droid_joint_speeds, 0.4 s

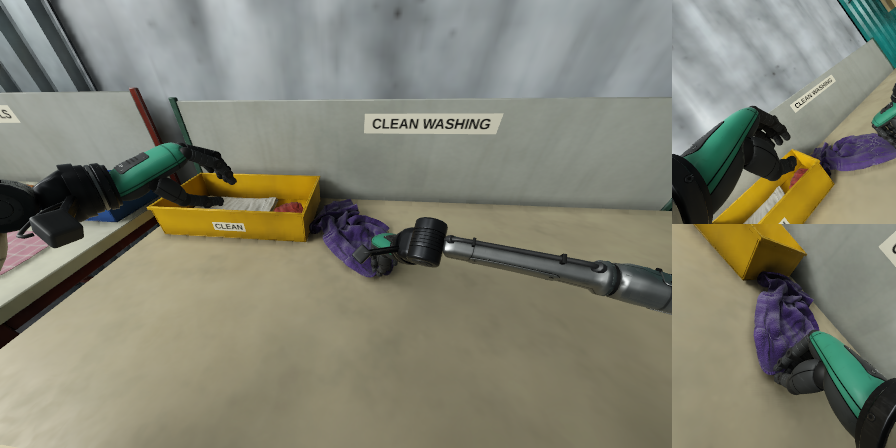R joints 92 41 -93 105 45 -57 61, 577 -51 840, 9 4 -99, 95 30 10, 0, tips 15 39 125, 23 51 126, 3 49 125, -13 47 122, -28 49 110. L joints 18 47 21 128 81 -53 -11, 514 247 1082, 59 -41 -69, -58 39 -72, 27, tips 15 -26 124, 21 -67 126, 4 -67 126, -12 -68 122, -28 -70 109. Torso joints 192. Base. Head 6 24. Camera 177 9 1254, 81 9 -57, 10 -100 -2

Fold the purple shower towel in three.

[0.16, 0.05, 0.03, 0.12, 0.07, -0.08, 0.01, 1.00, 0.000, 0.000, 0.000, 0.000, 0.000, 0.000, 0.000, 0.000, 0.000, 0.000, 0.000, 0.000, 0.000, 0.000, 0.000, 0.01, 0.00, 0.00, 0.00, 0.00, 0.00, 0.01, 0.72, 0.000, 0.000, 0.000, 0.000, 0.000, 0.000, 0.000, 0.000, 0.000, 0.000, 0.000, 0.000, 0.000, 0.000, 0.000, -0.002, 0.000, 0.000, 0.000, 0.00, 0.00]
